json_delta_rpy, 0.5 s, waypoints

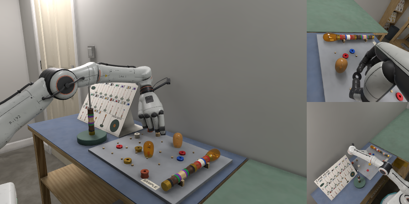R 758 30 65, 22 -14 -97, -52 -86 0, 9, tips 25 43 155, 25 85 157, 9 62 96, -14 57 86, -30 57 77. Base. Camera 220 -689 429, 54 80 -24, 83 -56 0

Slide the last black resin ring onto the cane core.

{"arm": {"position": {"x": -37.6, "y": 39.7, "z": 54.7}, "rotation": {"roll": -0.1, "pitch": 0.1, "yaw": 29.8}, "grip": 0.00, "thumb": {"thumb_x": 1.0, "thumb_y": 7.0, "thumb_z": -3.0}, "index": {"index_x": 1.1, "index_y": -6.0, "index_z": -3.0}, "middle": {"middle_x": 0.0, "middle_y": 1.1, "middle_z": -6.9}, "ring": {"ring_x": -0.9, "ring_y": 2.9, "ring_z": -5.7}, "little": {"little_x": 0.1, "little_y": 1.6, "little_z": -4.9}}, "base": {"forward": 0.0, "left": -0.1, "turn_left": 0.0}}
